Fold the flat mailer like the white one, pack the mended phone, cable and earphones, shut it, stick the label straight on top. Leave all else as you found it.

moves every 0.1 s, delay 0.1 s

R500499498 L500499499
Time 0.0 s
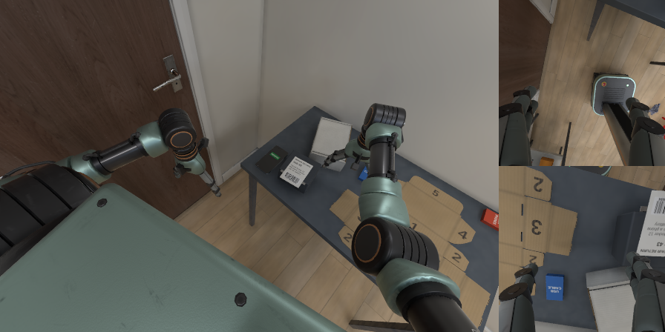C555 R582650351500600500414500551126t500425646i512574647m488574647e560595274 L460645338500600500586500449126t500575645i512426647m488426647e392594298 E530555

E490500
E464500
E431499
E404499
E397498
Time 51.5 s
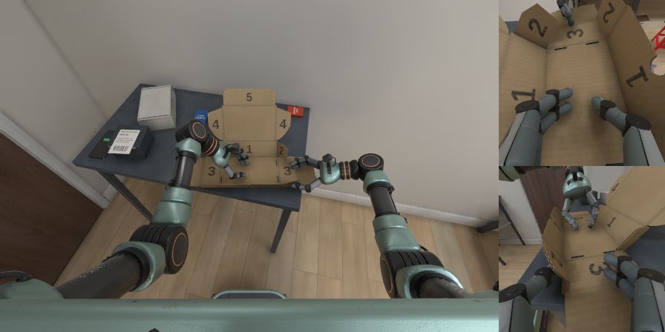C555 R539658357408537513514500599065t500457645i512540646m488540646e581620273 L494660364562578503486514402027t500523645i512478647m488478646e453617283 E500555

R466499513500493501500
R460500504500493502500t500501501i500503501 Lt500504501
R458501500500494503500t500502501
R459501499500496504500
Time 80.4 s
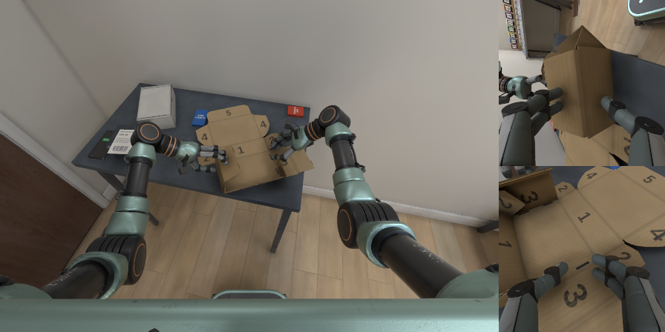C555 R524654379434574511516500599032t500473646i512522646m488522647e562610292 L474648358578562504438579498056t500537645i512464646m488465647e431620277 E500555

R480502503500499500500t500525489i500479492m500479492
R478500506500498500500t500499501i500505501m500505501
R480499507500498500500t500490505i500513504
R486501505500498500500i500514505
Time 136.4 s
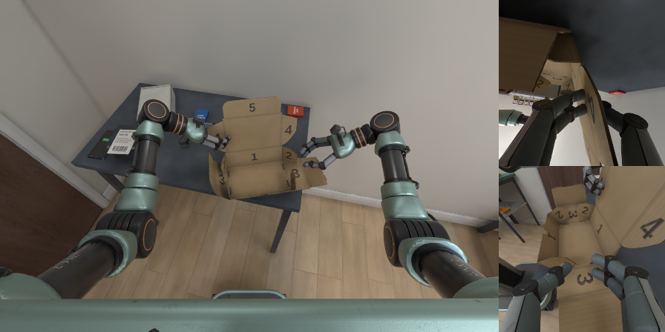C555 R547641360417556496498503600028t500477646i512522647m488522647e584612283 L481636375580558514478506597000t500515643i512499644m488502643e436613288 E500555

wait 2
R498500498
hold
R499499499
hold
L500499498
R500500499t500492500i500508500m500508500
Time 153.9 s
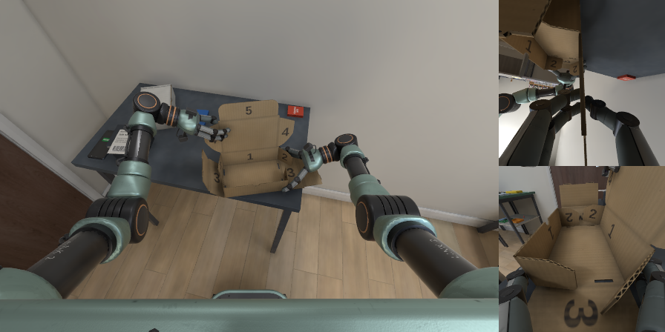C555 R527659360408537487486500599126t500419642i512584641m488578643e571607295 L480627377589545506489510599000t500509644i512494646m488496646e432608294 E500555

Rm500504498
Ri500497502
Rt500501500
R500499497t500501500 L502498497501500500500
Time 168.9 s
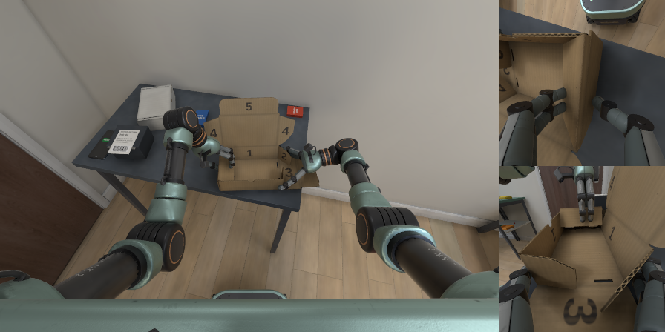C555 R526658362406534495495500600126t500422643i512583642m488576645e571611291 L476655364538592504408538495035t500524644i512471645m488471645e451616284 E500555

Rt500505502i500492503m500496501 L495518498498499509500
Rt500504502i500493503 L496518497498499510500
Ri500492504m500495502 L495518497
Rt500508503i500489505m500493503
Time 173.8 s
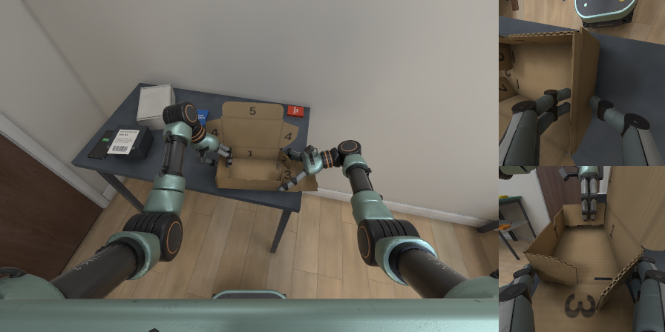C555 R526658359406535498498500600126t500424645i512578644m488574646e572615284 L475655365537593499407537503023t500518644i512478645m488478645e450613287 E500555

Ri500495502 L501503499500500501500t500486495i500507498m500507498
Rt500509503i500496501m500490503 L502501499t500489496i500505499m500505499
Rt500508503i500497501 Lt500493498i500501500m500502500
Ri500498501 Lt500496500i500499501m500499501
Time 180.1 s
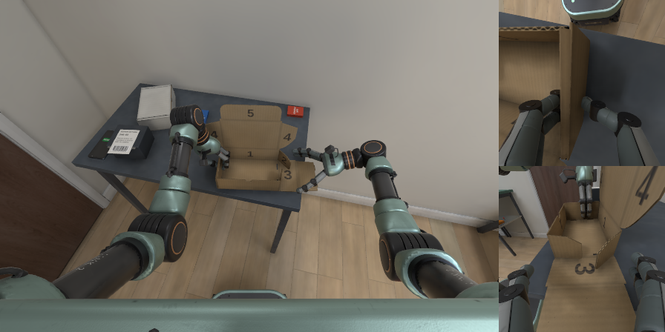C555 R542655358409541504504500600126t500420643i512578644m488578644e582616278 L473659366527596500404527503003t500506641i512486644m488486643e452613288 E500555

R507481496500496500500i500490502m500490502
R507474495501494501500t500507501i500488501m500487501
R502471494504492501500t500507500i500488500m500488500
R493472493508490502500t500508500i500489500m500488500
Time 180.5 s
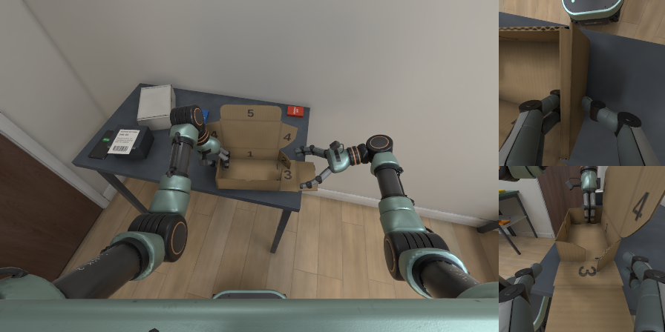C555 R545648356409541500500499600116t500432646i512566647m488565647e585615278 L473659366527596500404527503003t500506641i512486644m488486643e452613288 E500555

R483474493513489502500t500507500i500489500m500489500 L503507501
R476476493516489503500t500507500i500489500m500488500 L504507503
R473478494518489504500t500507500i500489500m500488500 L505507502499499501500
R473481494518489504500t500508500i500489500m500488500 L505507501499498500500t500482490i500514494m500514495
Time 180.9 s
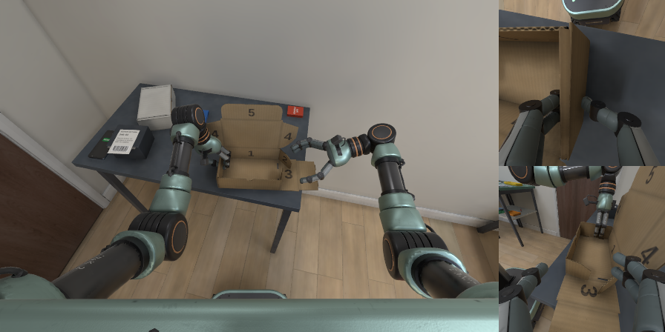C555 R539637353408539493485483597092t500441646i512552647m488550647e583616279 L474659367527596500404527503003t500506641i512486644m488486643e453613288 E500555

R474488496519489504500t500508500i500489500m500488500 L505507501499497500500
R475494498519489505500t500509500i500488500m500488500
R475497500520489506500t500509500i500488500m500488500 L502507499500499500500
R475500501521490506500t500509500i500488500m500488500
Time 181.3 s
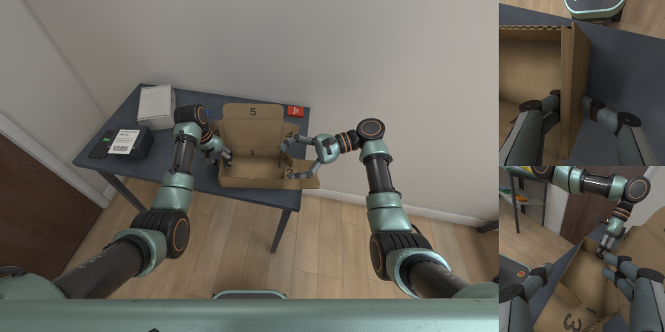C555 R529631351407536489473456586069t500451646i512538647m488536647e577618279 L475659368526596500404526500003t500506641i512486644m488485644e454612289 E500555

R476501501521490505500t500509500i500488500m500494500
R476500500520490505500t500511500i500494500m500495500
R476500500520490506500t500512500i500494500m500496500 Lt500483490m500516494
R476500500520490506500t500513500
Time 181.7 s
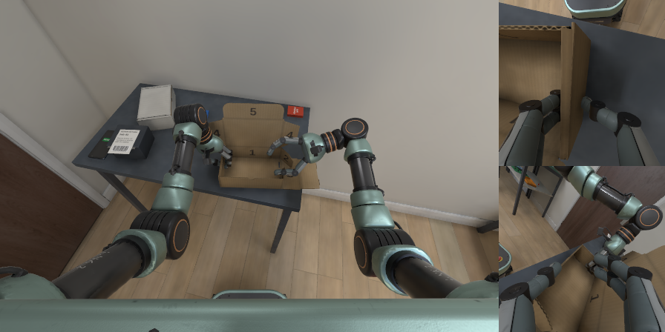C555 R518631352407533485466431564045t500463646i512525647m488526647e569618281 L475659368527596500404527500003t500506641i512486644m488485644e454612289 E500555

R476500500520491505500t500504499i500496499m500497499
R474501500520491505500t500512496i500490497m500490497
R471505501520491505500t500504499i500498500m500498500
R467510502519492504500t500511497i500494498m500494498
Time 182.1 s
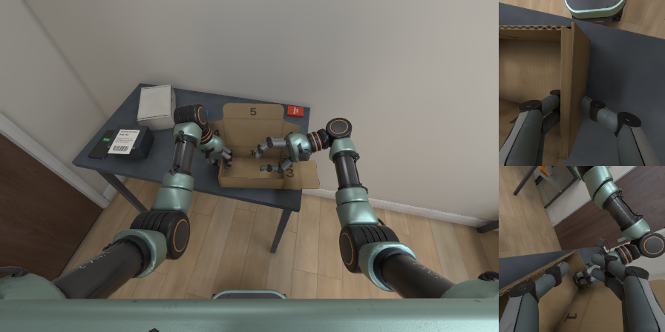C555 R508632351406530481465414537028t500474645i512520646m488520646e562618283 L475659367527596500404527500003t500506640i512486644m488485644e454612289 E500555

R463515502519493503500t500499501i500505501m500505501
R461518502518494503500t500498502
R461520501517495503500
R466520501514496502500t500498501m500502501
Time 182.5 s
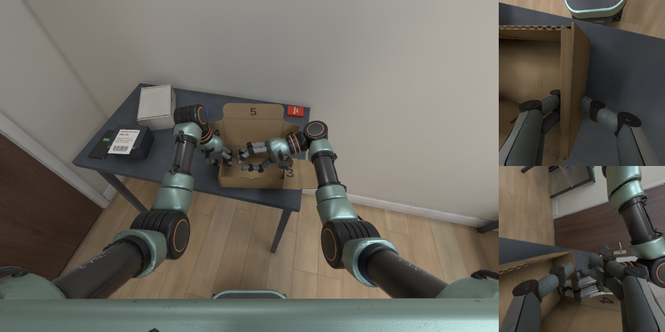C555 R493637352407530479468406509024t500479645i512520646m488520646e552616285 L475659367527596500404527500003t500506640i512486644m488485644e454612289 E500555

R474520501509497501500
R483518502505499500500
R490515502
R494510501
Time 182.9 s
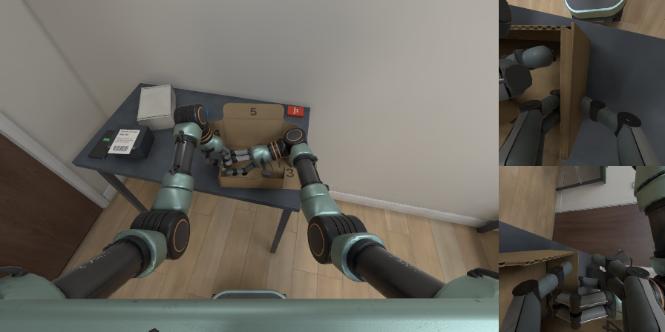C555 R482645353407531479470405494028t500477646i512522646m488522647e545613287 L475659367527596500404527500003t500506640i512486644m488485644e454612289 E500555

R497505501
hold
R501500500
hold
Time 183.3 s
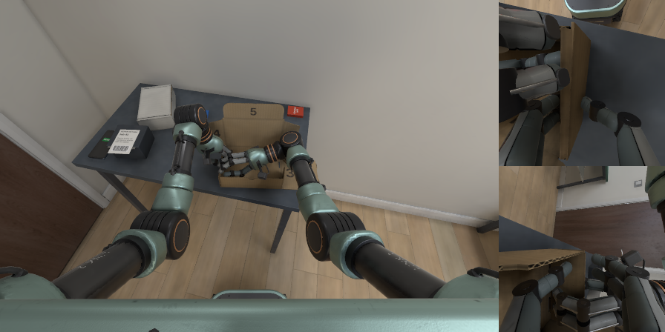C555 R480648353407531480469405493028t500477646i512522646m488522647e545612288 L475659367527596500404527500003t500506640i512486644m488485644e454612289 E500555

hold
hold
R501499500
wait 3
R500503502500502500500 Lt500488495i500510497m500512496
R499506504500504500500 Lt500492497i500507498m500509497
R500509503500503499500 Lt500494498i500505499m500508498
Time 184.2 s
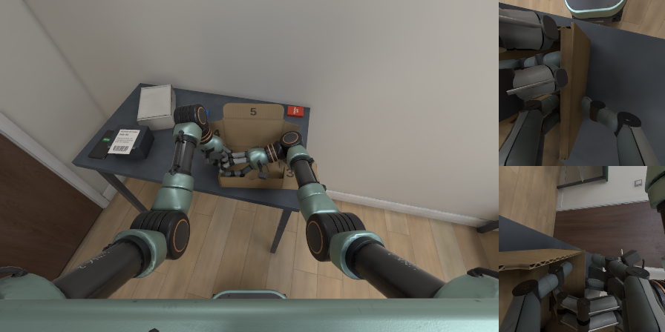C555 R480649353407531481469405494028t500477646i512522646m488522647e545613288 L475659367527596500404527500003t500506641i512486644m488485644e454612289 E500555

R500509501501501498500 Lt500496499i500504499m500506498
R501509501501499496500 Lt500497499i500503499m500505498
R501510500501498495500 L502506499t500498500m500505499
R500511500500498495500i500496500 Lt500499501i500502500m500505499
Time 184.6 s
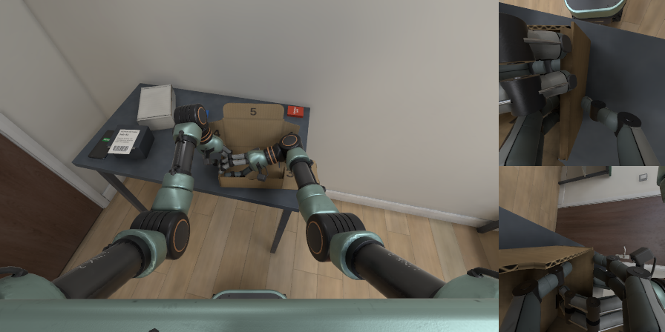C555 R480652354407534483467406493031t500477646i512525647m488525647e545612288 L475659368527596500404527500004t500506641i512485644m488484644e454612289 E500555

R500513500500498495500m500495499 Lm500504499
Ri500490499m500491499 Li500501500
Ri500486498m500488498 Lt500495499i500503500m500505499
R499509498t500503499i500492498m500492498
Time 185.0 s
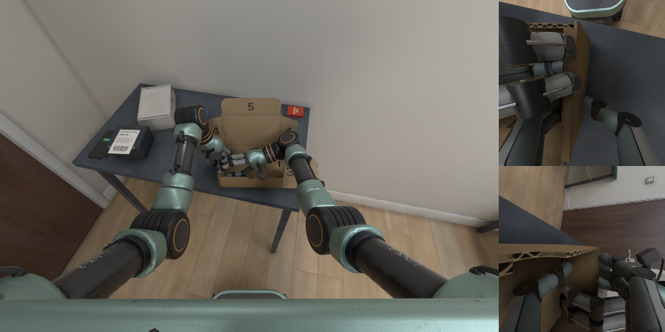C555 R480654355409538481463407491038t500477646i512533648m488531648e544610291 L475660368526596500404526500005t500508642i512485645m488485644e454612289 E500555

Rt500508497i500490497m500490497
Rt500511497i500487497m500487497
R499509498t500515494i500480496m500480495 Lt500496499i500502499
R499512498t500520490i500473493m500472492
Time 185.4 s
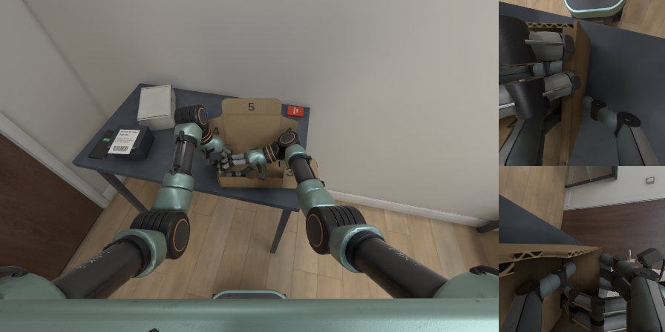C555 R480654355409538481463407491032t500484643i512534647m488532647e544610291 L475660368526596500404526500005t500507642i512486645m488485644e454612289 E500555

R500515498i500472493
R500500501500500500500t500506497i500476494m500476493 L500500501500500500500
Rt500499501
Lt500495498i500504499m500506498
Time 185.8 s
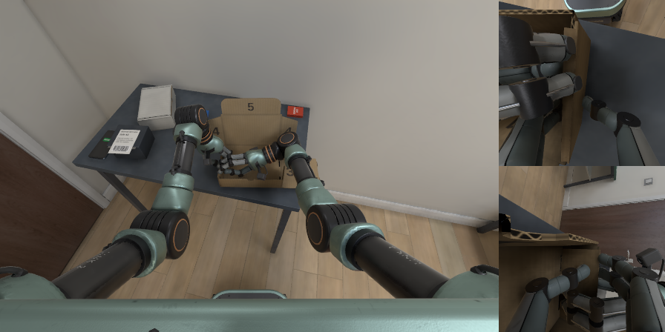C555 R480653355409536480465407490008t500502635i512528646m488527646e545610292 L475660368526597501403526500005t500507643i512485645m488485645e454612290 E500555

Rt500502500i500480495m500480494 Lm500507498
hold
Rt500503500i500482495m500482495
R502515499499501496500t500496503i500488497m500487496 L499502499t500487494i500511496m500513495
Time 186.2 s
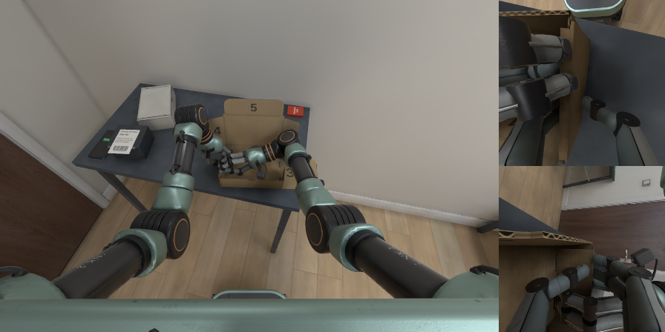C555 R479652355409536480466407490002t500502636i512522645m488521645e544610291 L475659368526597501403526500005t500507643i512485645m488484645e454612289 E500555

R502524498498502494500t500490506i500493499m500492498 L498505499499500498500t500479488i500518492m500521491
R502525497498502494500t500487507i500494500m500494499 L497507499t500478487i500519491m500521490
R502519497t500478507i500493501m500494500 L495508499i500519491m500522490
R501515497i500486499m500487498 L494510499
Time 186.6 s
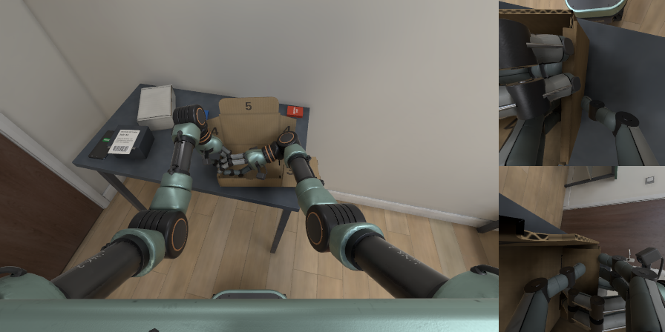C555 R480654356409538481463407491022t500494641i512533647m488533648e544609292 L474660368528596501404528500003t500505642i512486645m488485645e452612290 E500555

R498501501500500500500t500483503i500483499m500484498 L500500501500500500500t500480488i500520491
R497500501t500487502i500480498m500481497 L500500501t500481489i500521491m500524489
Rt500490501i500479497m500480496
Rt500496500i500481496m500482495
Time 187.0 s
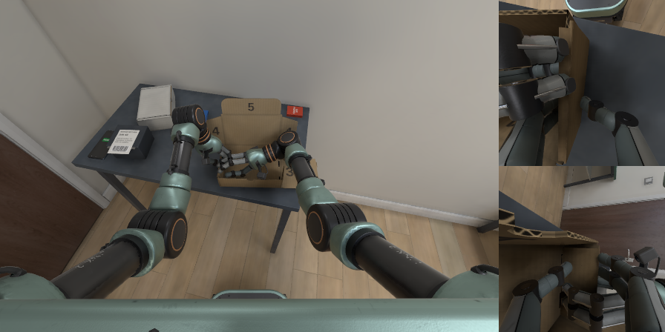C555 R480653356409536481465407491037t500475646i512530648m488529648e544609292 L474660368528596501404528500002t500504642i512485645m488484645e452612289 E500555

Rt500499500i500481496m500483495
R500510499t500502500i500481496m500483495
R500518497499501496500t500505500i500480496m500483495 L500503499499499501500
R500523495498502494500t500505499i500479495m500482494 L500505498
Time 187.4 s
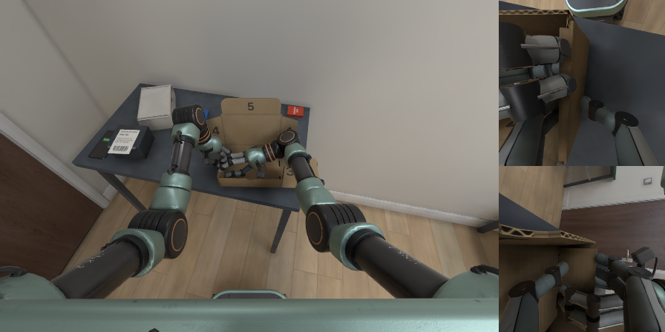C555 R479653356409536481465407491038t500472646i512527648m488526647e544609292 L474660368528596501404528500003t500505642i512485645m488484645e452612289 E500555

Rt500504499i500477494m500480494
R500521495i500474493m500477493
Ri500471493m500475493
R499520495i500470492m500474493
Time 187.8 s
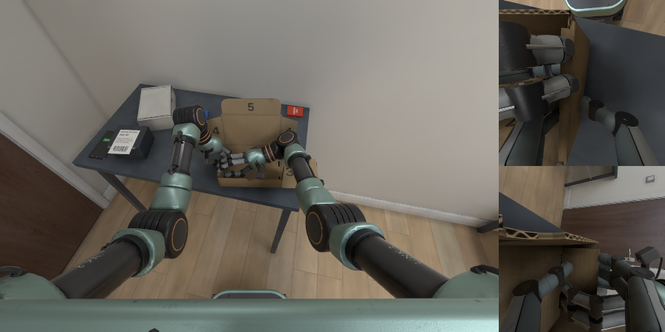C555 R479654356409537481464407491035t500478645i512531648m488530647e544609293 L474660369527596501404527500003t500505642i512485645m488484645e452612290 E500555

Ri500468491m500472492 Lt500483490i500517493m500520491
Ri500467490m500471491 Lt500489495i500512496m500515494
Ri500465490m500470491 Lt500492497i500509497m500513496
Rt500498500i500464489m500469490 Lt500495499i500507498m500510497
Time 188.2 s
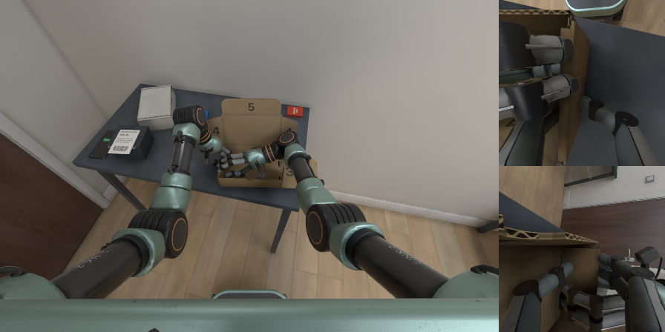C555 R479654356409537481464407491035t500478645i512531648m488530647e544609293 L474660369527596501404527500003t500505642i512485645m488484645e452612290 E500555

Ri500463488m500468489 Lt500497499i500506498m500509497
Ri500462487m500467489 Lt500498499i500505498m500508497
Ri500461487m500466489 Lt500499500
R500520495i500461486m500466488 Lt500499500i500504499
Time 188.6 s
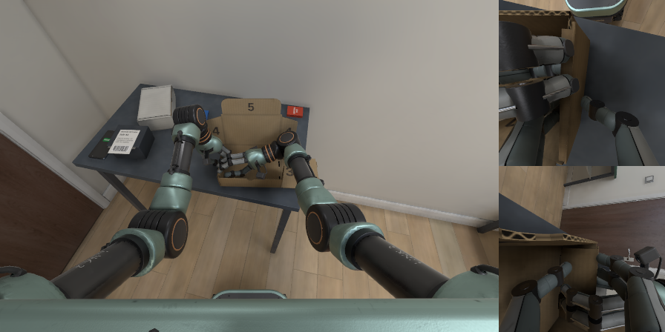C555 R479653356409537481464407491035t500476645i512529647m488528647e544609293 L474660369527596501404527500005t500506643i512485646m488484646e452612290 E500555

R500517495498501496500t500500501i500460486m500465488 Lt500499500i500503499m500507497
R500513496498502498500i500461485m500465487 Lt500499500m500507498
R500506496498503500500i500462485m500466487 Lm500506498
R501499496498504500500t500501500 Lt500499500
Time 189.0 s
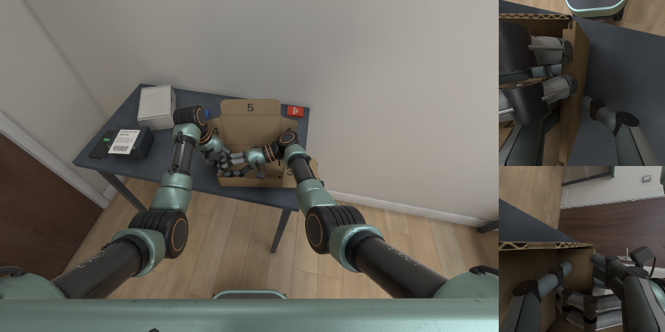C555 R479652356408535482466406492027t500476646i512520646m488520646e544610292 L474660368527596501404527499005t500507643i512484646m488484646e453612290 E500555

R503492497498503500500 Li500503499
R507484497499502501500t500502499i500476488m500479490
R514476496i500485491m500488493 L496502499
R519467495500501500500i500516507m500505502 L493501500
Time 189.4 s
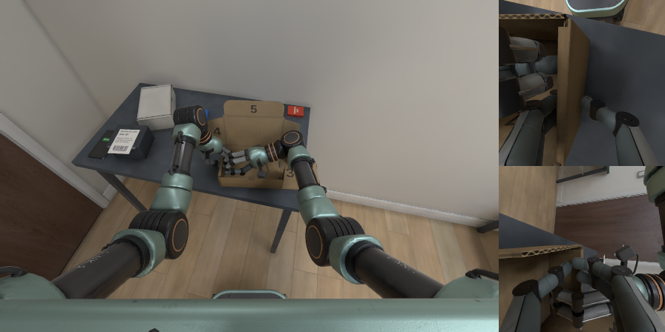C555 R481646354407532485468405495000t500477646i512492635m488496637e544614285 L475660367528596500404528499006t500507643i512484646m488483645e453612288 E500555

R526467495500502499500i500527512m500522509 L489500501500499501500t500499500
R531471494500503499500i500526510m500524509 L486500501
R536474494500503499500i500516505m500518506 L484500502500498500500
R538476495500503498500t500499500 L484500503
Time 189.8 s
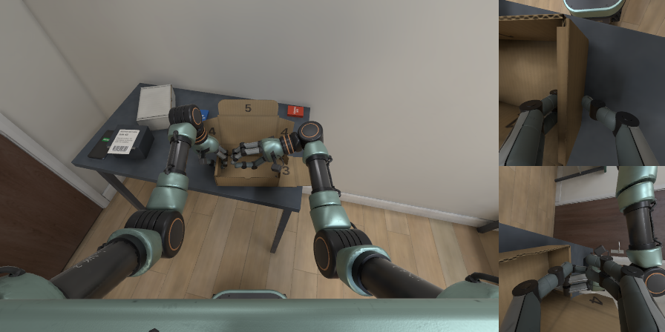C555 R492633352407534488466406496021t500477645i512517646m488516645e549618280 L470660368527596500404527499006t500507644i512484646m488484645e451612289 E500555

R537480498500503497500 L485500503
R536485499500504496500 L485500503500499500500
R535489501500505495500i500501500m500501500 L485500503500498500500
R532492501501505495500 L486500502
